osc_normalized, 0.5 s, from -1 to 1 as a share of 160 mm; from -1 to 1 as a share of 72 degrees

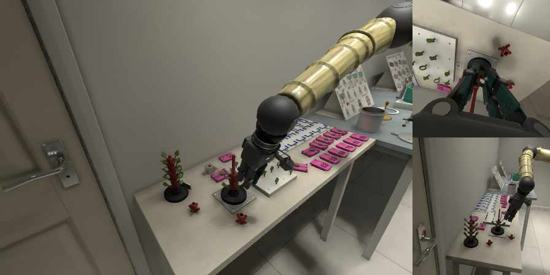R 706 113 125, 33 0 -94, 3 100 1, 19. Camera 400 473 506, 72 -52 -46, -61 -79 -7

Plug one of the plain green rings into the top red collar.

[0.061, -0.001, -0.069, 0.005, 0.002, -0.001, 0.99]
